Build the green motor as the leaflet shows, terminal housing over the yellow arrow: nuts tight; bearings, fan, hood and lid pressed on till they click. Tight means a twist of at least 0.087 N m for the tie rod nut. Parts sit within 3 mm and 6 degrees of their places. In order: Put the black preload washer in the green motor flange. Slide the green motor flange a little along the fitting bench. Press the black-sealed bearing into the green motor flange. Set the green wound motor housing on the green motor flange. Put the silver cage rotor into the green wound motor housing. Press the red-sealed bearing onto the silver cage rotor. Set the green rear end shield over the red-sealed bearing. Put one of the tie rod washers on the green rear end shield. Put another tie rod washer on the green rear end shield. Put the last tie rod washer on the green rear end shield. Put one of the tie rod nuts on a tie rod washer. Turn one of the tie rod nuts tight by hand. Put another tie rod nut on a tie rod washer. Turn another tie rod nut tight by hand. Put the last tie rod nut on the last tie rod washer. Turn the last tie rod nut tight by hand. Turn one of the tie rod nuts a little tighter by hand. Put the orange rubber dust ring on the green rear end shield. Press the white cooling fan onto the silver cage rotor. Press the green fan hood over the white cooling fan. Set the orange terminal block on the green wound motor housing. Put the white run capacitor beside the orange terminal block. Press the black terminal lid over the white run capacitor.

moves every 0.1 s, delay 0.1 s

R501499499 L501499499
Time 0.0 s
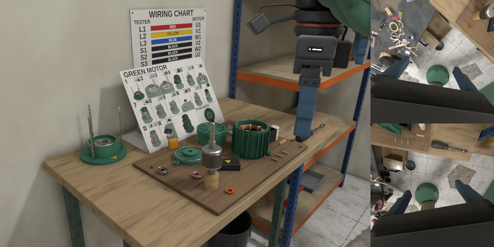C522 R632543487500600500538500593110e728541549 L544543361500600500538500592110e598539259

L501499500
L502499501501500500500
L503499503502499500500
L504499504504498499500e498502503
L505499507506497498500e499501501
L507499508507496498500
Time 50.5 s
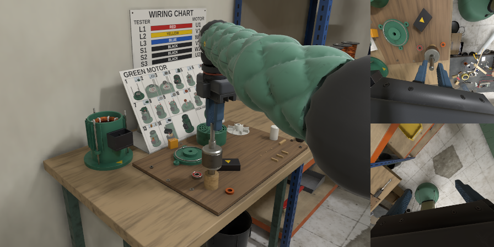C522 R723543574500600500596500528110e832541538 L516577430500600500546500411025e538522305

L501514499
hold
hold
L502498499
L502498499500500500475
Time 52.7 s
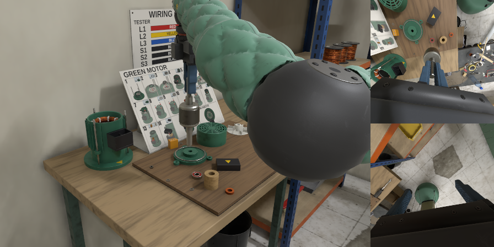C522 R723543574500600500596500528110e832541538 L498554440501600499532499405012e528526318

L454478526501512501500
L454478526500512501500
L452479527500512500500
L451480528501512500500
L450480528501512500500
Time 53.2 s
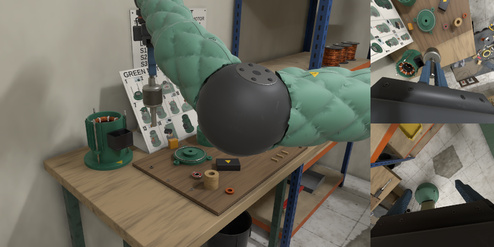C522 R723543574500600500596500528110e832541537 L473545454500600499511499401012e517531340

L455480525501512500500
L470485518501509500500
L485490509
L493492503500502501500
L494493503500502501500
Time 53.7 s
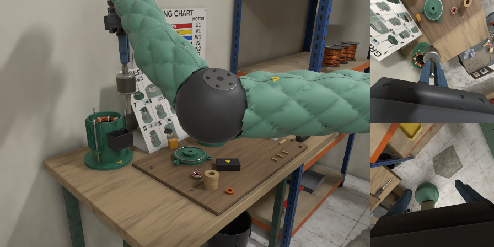C522 R723543574500600500596500528110e833541537 L456540463500600500497500400012e510536360

L493494505500502500500
L492494505500502500500
L492494504500502500500
L493493503500502500500
L494493503500502500500
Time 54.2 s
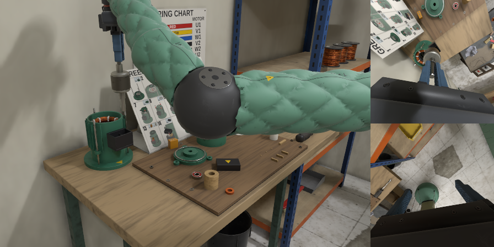C522 R723543574500600500596500528110e833541537 L451540466500600500493500400012e509537366

L494492504501502500500
L494494504500502500500
L491495505500503500500e498494518
L477498513500506501500e497492531
L465502519501509500500
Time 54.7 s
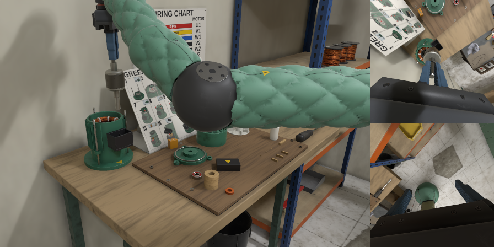C522 R723543574500600500596500528110e833540537 L446539469501600500488500401012e508536370

L469508519500508500500
L481511512500505500500
L493506503
hold
L503494498
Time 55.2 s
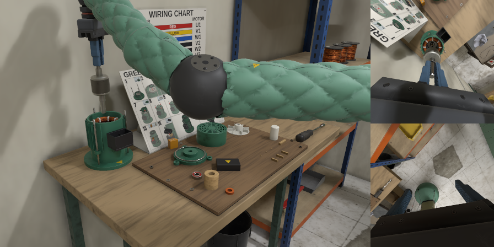C522 R723543574500600500596500528110e833541537 L434545475500600500479500402012e507535381

hold
hold
hold
hold
hold
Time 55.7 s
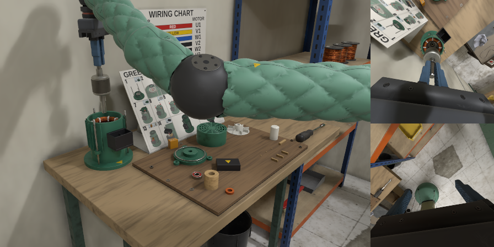C522 R723543574500600500596500528110e833541537 L434545476500600500479500402012e507535381

hold
hold
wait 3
L502494499
hold
hold
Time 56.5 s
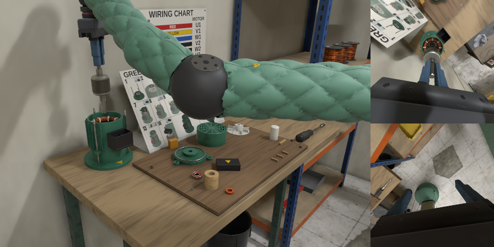C522 R723543574500600500596500528110e833541537 L434545475500600500479500402012e507535381

hold
L504500499500501501500
L505507498501501502500
L504519498500500502500
L503528498
L502536499
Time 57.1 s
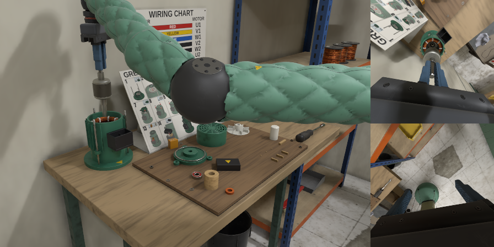C522 R723543574500600500596500528110e833541537 L435549475498600501478500402012e507536378

L502538499500500500500
L501533498
L502524498
L502516499
L502511499
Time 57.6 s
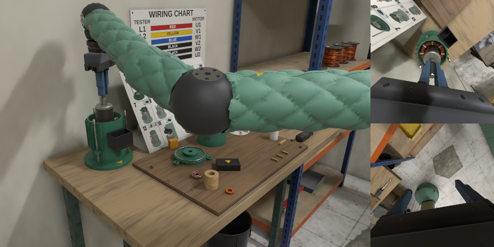C522 R723543574500600500596500528110e833541537 L435569475498600500479500402012e508539372

L501508499
L501505499
L502501499
hold
hold
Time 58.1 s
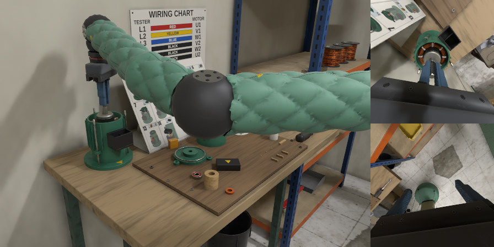C522 R723543574500600500596500528110e833541537 L435575475498600500479500402012e508540371

hold
hold
L501500499
L501507499
L502512499
L502512499
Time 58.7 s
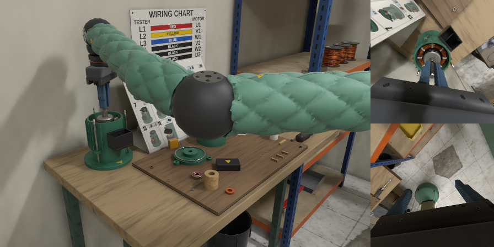C522 R723543574500600500596500528110e833541537 L435579475498600500479500402012e508540371

L502507499
L502503499
L502499499
hold
hold
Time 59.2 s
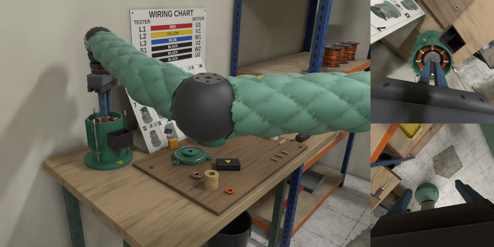C522 R723543574500600500596500528110e833541537 L435583475498600500479500402012e508541370

hold
L501495499500500500500
hold
hold
hold
L502495499500500500500
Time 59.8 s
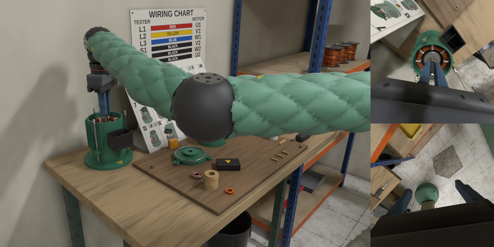C522 R723543574500600500596500528110e833541537 L435583475498600500479500402012e508541370

hold
hold
hold
L502497499500500500516
hold
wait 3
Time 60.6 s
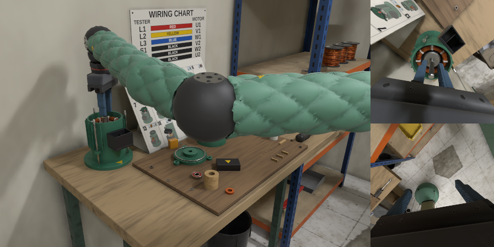C522 R724543574500600500596500528110e833541537 L436583475498600501479500402028e508541370

hold
hold
hold
hold
L501496499
L501490500
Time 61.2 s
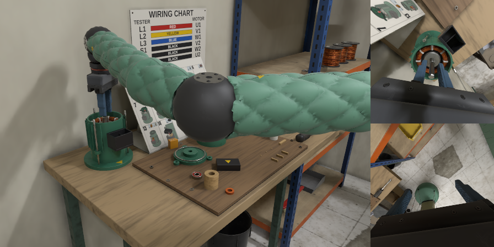C522 R723543574500600500596500528110e832541537 L436583475498600500479500402028e508541370

L501480500
L503466499
L507459496
L522471489
L537492482
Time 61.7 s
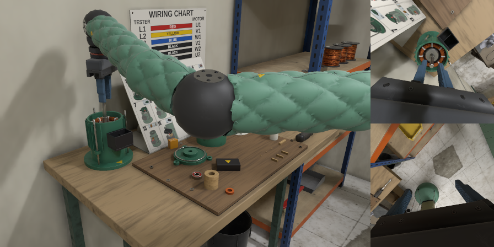C522 R723543574500600500596500528110e832541537 L437570474498600501479500402028e508540371

L544512478
L544522479500500499507
L544527480
L545528480
L545528480
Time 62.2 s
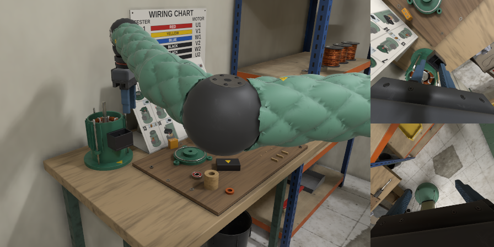C522 R723543574500600500596500528110e832541537 L458578464498600500478500402035e512537352

L544527480e509498474
L544528479500500499500
L544528479
L543528479
L544528479500500499509
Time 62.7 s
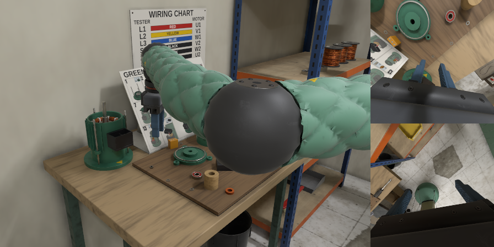C522 R723543574500600500596500528110e832541538 L480593454498600500478500402035e519534335

L543526480
L543527480500500498500e509498483
L541526481
L539525482
L527523487
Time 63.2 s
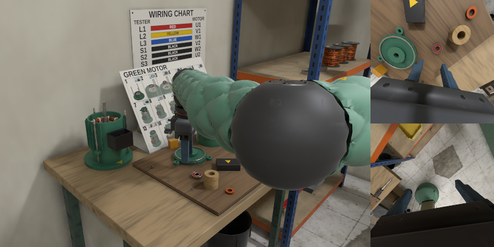C522 R723543574500600500596500528110e832541538 L501608445500600500479500402044e525532322

L516520492
L506511497
hold
hold
hold
L501503499
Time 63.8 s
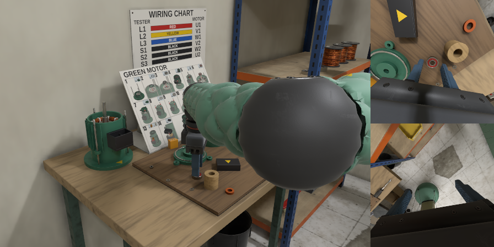C522 R723543574500600500596500528110e832541538 L507615442500600500478500402044e527530320

L501509499
L501512500
L501510500
L501505499
hold
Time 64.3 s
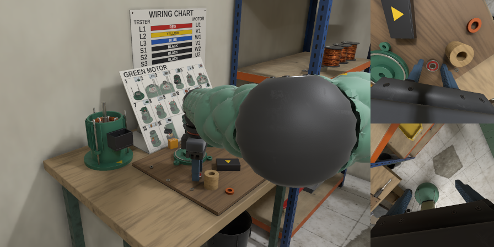C522 R723543574500600500596500528110e832541538 L507619442500600500478500402044e526530321

hold
L501498499500500500460
L501498500500500500460
L501498500500500500462
hold
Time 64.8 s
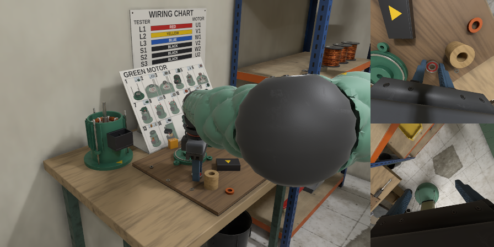C522 R723543574500600500596500528110e832541538 L507620442500600500478500402030e526530321

hold
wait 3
L498489501e498505502
L492480503
L481472508
L470469514
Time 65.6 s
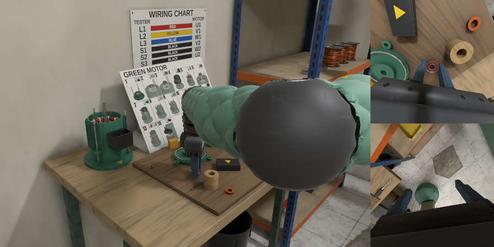C522 R723543574500600500596500528110e832541538 L505616442500600500478500402030e526531321

L463467518
L460465519
L460465518
L461465518
L460464519
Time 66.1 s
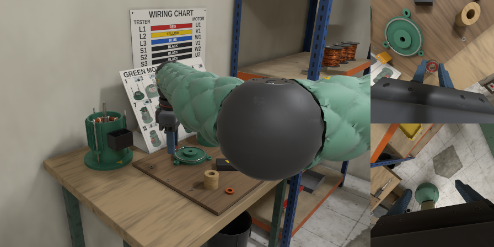C522 R723543574500600500596500528110e832541538 L487601451501600500478500402030e521533329

L459464519
L461466518
L461466518
L459465519
L459465519
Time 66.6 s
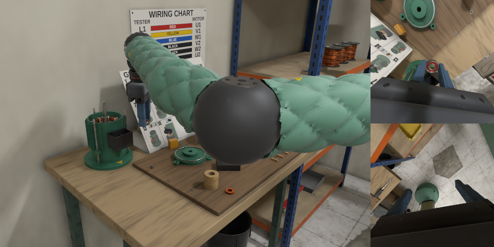C522 R723543574500600500596500528110e832541538 L466584461501600500478500402030e515536344

L460467518
L459468519
L458476520
L460487519e491504550
Re496499503 L471502513e494501537
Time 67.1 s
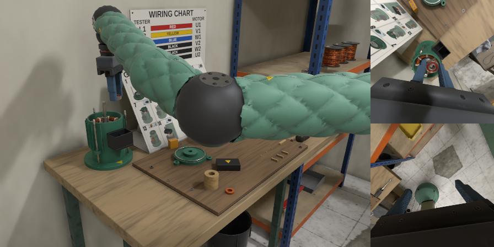C522 R723543574500600500596500528110e832541538 L444568471501600500478501402030e509539365

L483510507
L494509501
hold
hold
L501498500
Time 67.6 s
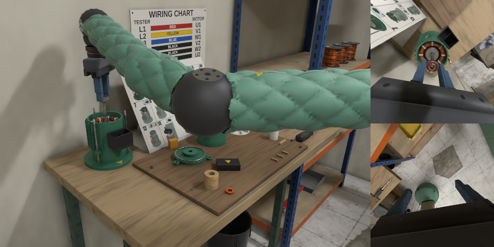C522 R723543574500600500596500528110e833540537 L435571475500600500478500402030e508539373

hold
hold
hold
hold
hold
hold
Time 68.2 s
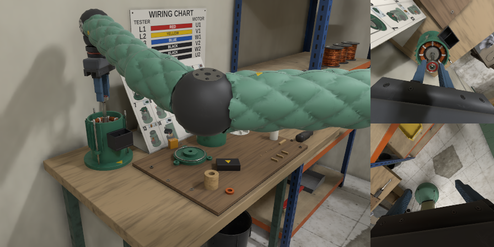C522 R723543574500600500596500528110e833540537 L435571475500600500478500402030e508540374

L501501499
L501504499
L501506499
L502505499
L502502499
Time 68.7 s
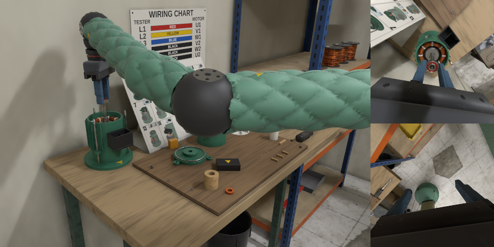C522 R723543574500600500596500528110e833540537 L435574475500600500478500402030e508540373

hold
hold
L501505499
L501514499
L501520499
L501520499
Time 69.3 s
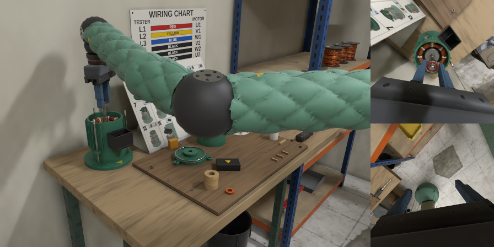C522 R723543574500600500596500528110e833540537 L435577475500600500478500402030e508540372

L502514499
L502509499
L502506499
L501505499
hold
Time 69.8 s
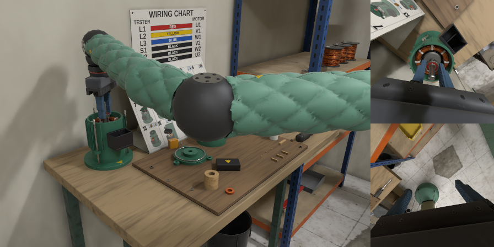C522 R723543574500600500596500528110e833540537 L435585475500600500478500402030e508541371

L501503499
hold
hold
L501500499
L501497499
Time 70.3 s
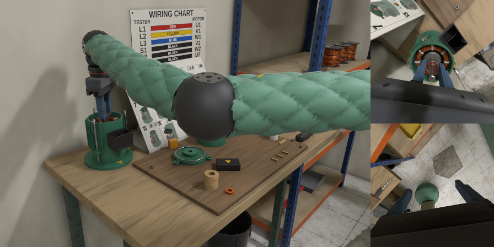C522 R723543574500600500596500528110e832540538 L435585475500600500478500402030e508541371

hold
hold
L502497499500500501500
hold
hold
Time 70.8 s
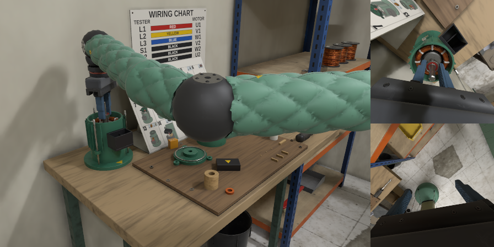C522 R723543574500600500596500528110e833540537 L435585475500600500478500402030e508541371

hold
L501496499
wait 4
L502497499
hold
hold
hold
L501497499500500500515
L501497499500500500512
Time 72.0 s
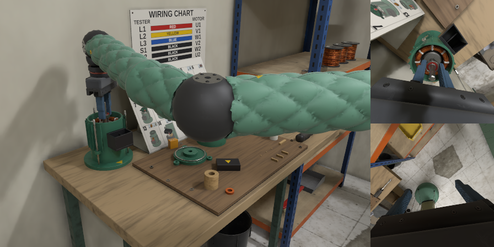C522 R723543574500600500596500528110e833540537 L435585475500600500478500402030e508541371

hold
hold
hold
hold
hold
L501487499
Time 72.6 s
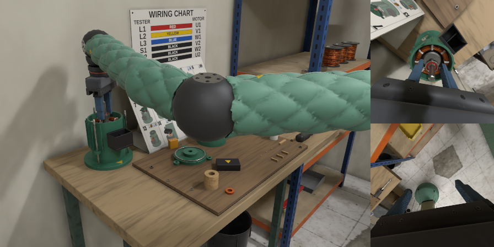C522 R723543574500600500596500528110e833540537 L435585475500600500478500402042e508541371

L501474499
L502460499
L505454500
L519464499
L535482498
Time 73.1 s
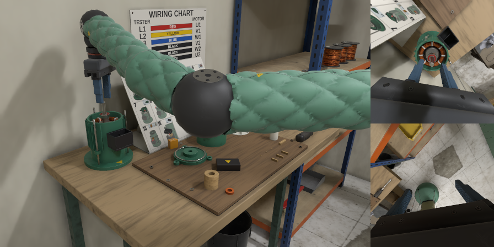C522 R723543574500600500596500528110e833540537 L436570475500600501479501402042e508540373

L546502496
L550517495500501500508
L550526496
L549530496
L549532497500501499500
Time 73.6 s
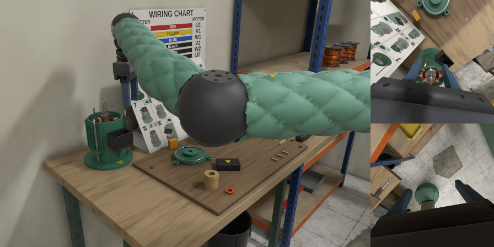C522 R723543574500600500596500528110e833540537 L459575474499600500478500403050e510538360

L547532496
L549533497
L548533496500500499510
L548532496500501499500
L547532496e501502495
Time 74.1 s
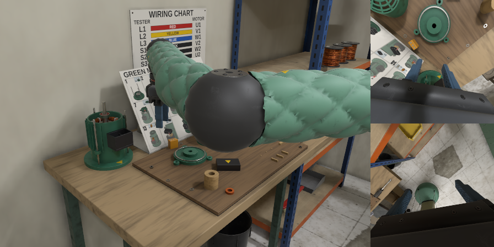C522 R723543574500600500596500528110e832540537 L482592472499600500477500403050e513535350

L547532497e500504498
L542530497
L531527497
L518522498
L507512499
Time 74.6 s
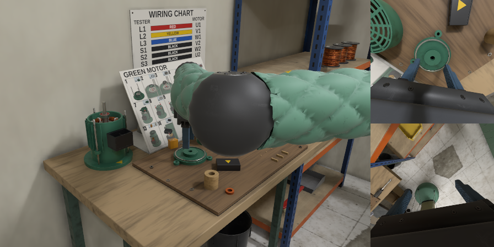C522 R723543574500600500596500528110e832540538 L502608471500600500476500403060e514535346

hold
hold
hold
L501498499
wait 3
L501504499500501501500
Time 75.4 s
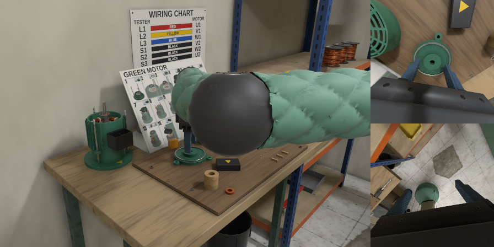C522 R723543574500600500596500528110e832540538 L502611471500600500476500403060e514535346

L501509499
L502512499
L501511499
L501507499
hold
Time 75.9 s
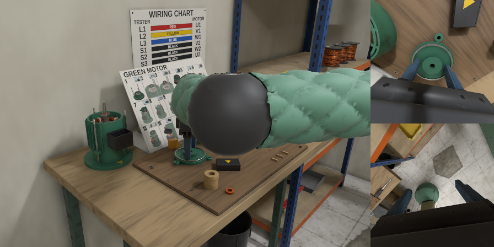C522 R723543574500600500596500528110e832540538 L502616471500600500475500403060e514535347

hold
L501497499500500500460
L501498500500500500460
L501498500500500500460
L501498499500500500460
L501498499500500500490
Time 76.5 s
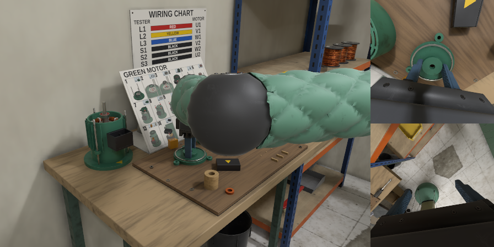C522 R723543574500600500596500528110e832540538 L502616471500600500475500403047e514535347

L501498499500500500490
L501498499500500500490
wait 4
L500489500
L498478500
L492463500501498500500
L485454500501496500500
